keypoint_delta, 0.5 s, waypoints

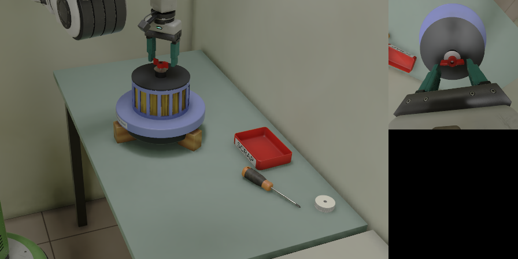R -67 748 1545, 0 100 0, -92 0 40, 63. Base. Camera 998, 2 54 84, 100 -3 0

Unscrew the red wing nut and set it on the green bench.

R494504487494499489507499513 B500500500
